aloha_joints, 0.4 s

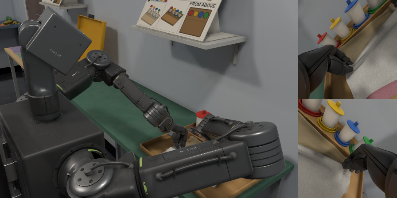R joints 107 31 -120 103 56 -57 87, 580 -103 48, 4 -1 -100, 100 1 4, 0, tips 11 38 105, 17 41 105, 3 43 107, -11 38 102, -23 40 92. L joints 105 30 -122 111 47 -61 99, 546 86 23, 7 0 -100, -100 -1 -7, 1, tips 13 -32 105, 18 -47 106, 3 -43 106, -11 -44 102, -23 -44 92. Torso joints 608. Base. Camera -92 -607 645, 53 74 -41, 81 -58 0
[1.827, 0.529, -2.126, 1.932, 0.822, -1.070, 1.729, 0.01, 0.013, -0.032, 0.105, 0.018, -0.047, 0.106, 0.003, -0.043, 0.106, -0.011, -0.044, 0.102, -0.023, -0.044, 0.092, 1.863, 0.550, -2.095, 1.802, 0.986, -0.997, 1.515, 0.00, 0.011, 0.038, 0.105, 0.017, 0.041, 0.105, 0.003, 0.043, 0.107, -0.011, 0.038, 0.102, -0.023, 0.040, 0.092, 0.608, 0.000, 0.000, 0.000]

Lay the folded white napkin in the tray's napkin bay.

[1.825, 0.531, -2.127, 1.942, 0.817, -1.075, 1.736, 0.00, 0.013, -0.044, 0.101, 0.017, -0.037, 0.104, 0.004, -0.036, 0.104, -0.011, -0.039, 0.102, -0.023, -0.041, 0.092, 1.864, 0.549, -2.095, 1.801, 0.987, -0.997, 1.514, 0.00, 0.015, 0.063, 0.093, 0.016, 0.028, 0.099, 0.004, 0.034, 0.102, -0.011, 0.039, 0.102, -0.023, 0.040, 0.092, 0.608, 0.000, 0.000, 0.000]
